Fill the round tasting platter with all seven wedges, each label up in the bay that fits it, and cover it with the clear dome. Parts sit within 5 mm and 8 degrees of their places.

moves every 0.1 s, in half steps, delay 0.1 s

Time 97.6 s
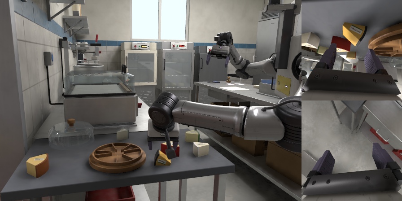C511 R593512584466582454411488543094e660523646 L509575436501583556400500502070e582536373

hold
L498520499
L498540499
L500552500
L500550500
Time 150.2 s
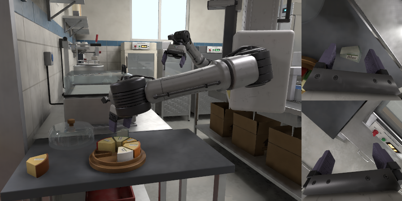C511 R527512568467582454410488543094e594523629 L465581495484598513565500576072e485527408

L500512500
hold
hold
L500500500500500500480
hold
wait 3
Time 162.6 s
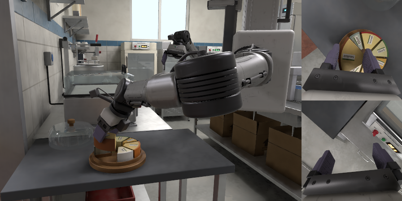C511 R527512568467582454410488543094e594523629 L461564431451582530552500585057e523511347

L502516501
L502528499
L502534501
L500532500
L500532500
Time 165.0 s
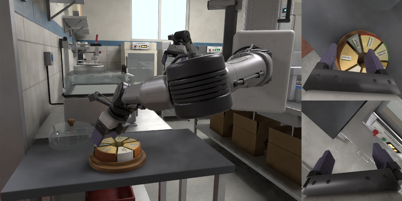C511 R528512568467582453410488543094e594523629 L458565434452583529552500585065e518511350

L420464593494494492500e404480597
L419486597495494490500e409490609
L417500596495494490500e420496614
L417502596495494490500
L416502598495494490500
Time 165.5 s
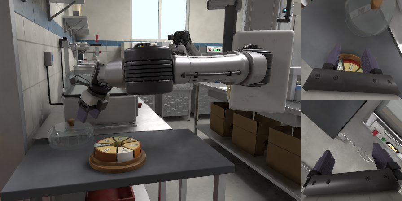C511 R527512568467582454410488543094e594523629 L438557458459588523549500587052e496507375

L417504596495496490500
L424508586494496492500
L437512571495496494500
L459512546497496497500
L479510523
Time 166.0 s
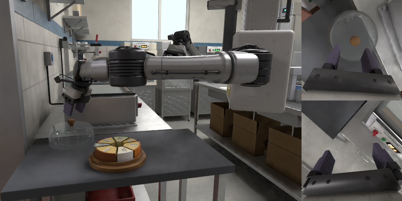C511 R527512568467582454410488543094e594523629 L418558481466592517545500589052e483508408

L490506505
L496504499500500500500
hold
hold
L500518500
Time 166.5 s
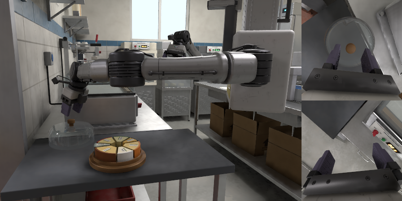C511 R527512568467582454410488543094e594523629 L415559484467593516544500590052e482509413

L501536498
L502548499
L500544500
L500534500
L500522500
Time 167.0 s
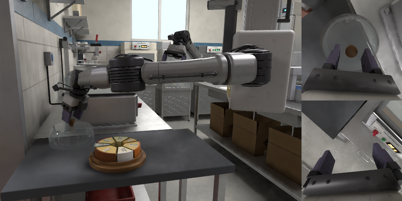C511 R527512568467582454410488543094e594523629 L416567484467593516544500590052e482513414

L500510500
hold
hold
L500500500500500500470
hold
hold
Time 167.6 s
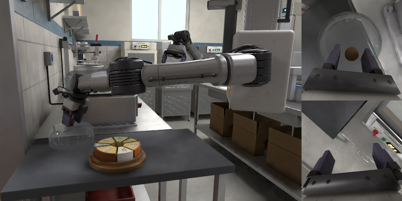C511 R527512568467582454410488543094e594523629 L415570484466593516544500590052e482515414

hold
hold
hold
hold
hold
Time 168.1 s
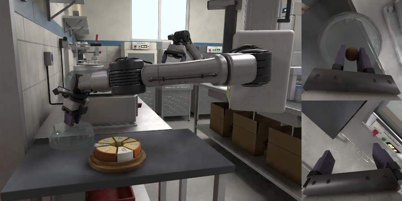C511 R527512568467582454410488543094e594523629 L415570484466593516544500590029e482515414

L500500500500500500493
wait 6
L506488495
L512470489500498500500
L528438475500494500500e505458456
Re502496501 L547414462500490500500e511444434
L563418448500488500500e518448418
L574438441500488500500e523466415
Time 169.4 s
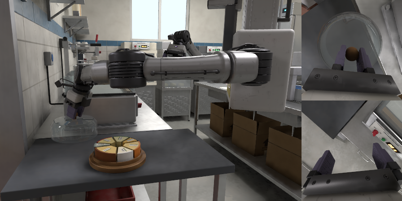C511 R527512568467582454410488543094e595522629 L421559479466593515541500591029e483508405

L577464437500486500500e530474415
L577486439501486498500
L579500438501486498500
L579498438501486498500
L579500438500486500500
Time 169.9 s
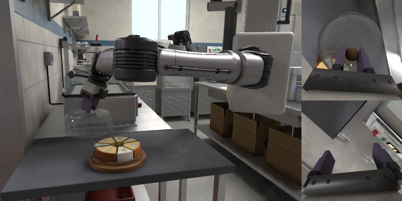C511 R527512568467582453410488543094e594523629 L441551464464593511529500596029e491502384

L577500437500486500500
L577500437500486500500
L577500439501486498500e546496436
L571504444499486498500
L560510453500488500500
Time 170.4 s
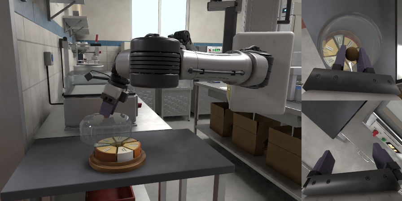C511 R527512568467582453410488543094e594523629 L461551448463593507517500599029e502503366

L541512468500492500500
L522506483
L506502495
hold
L500500500
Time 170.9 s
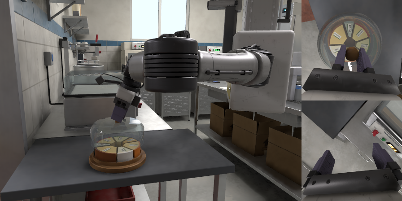C511 R527512568467582454410488543094e595523630 L471553440463593504511500599029e508504359

hold
L500502500
L500512500
L500526500
L500534500
L500534500
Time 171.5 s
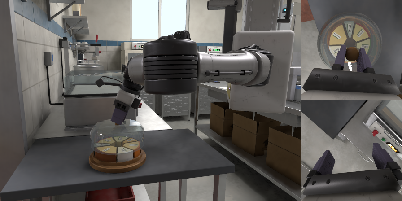C511 R527512568467582454410488543094e595523630 L471556440463593504511500599029e508505359

L501530498
L500528500
L500524500
L498518499
hold
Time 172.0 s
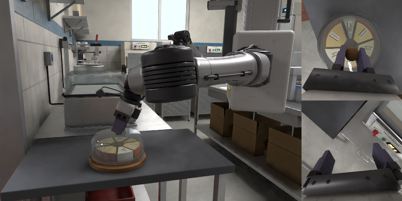C511 R527512568467582454410488543094e594523630 L471564440463593504511500599029e507509360

hold
hold
L500500500500500500527
hold
hold
hold
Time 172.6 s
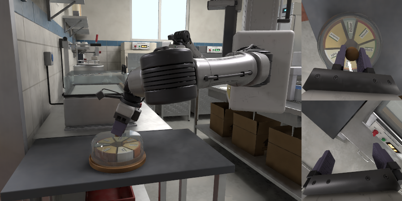C511 R527512568467582454410488543094e595523630 L470565440463593504511500599029e507509360

hold
hold
hold
hold
L500494500
L500482500
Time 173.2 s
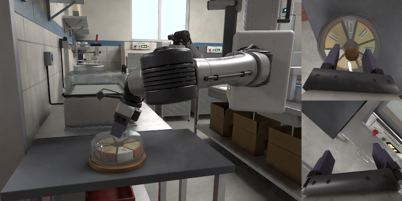C511 R527512568467582454410488543094e595523630 L470565440463593504511500599056e507509360

Re500502500 L500456500500500500514e502476499
L502426499e506464495
L507404498500500500538e508460494
L518398497e511462493
L530408496e512462493
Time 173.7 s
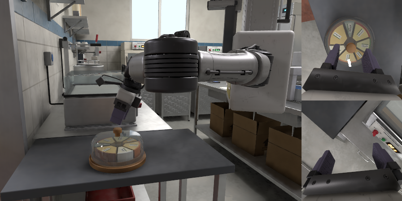C511 R527512568467582453410488543094e594523629 L471551440463593504511500599056e508503359

L539430495
L542456494
L539480495
L528496496
L517502499
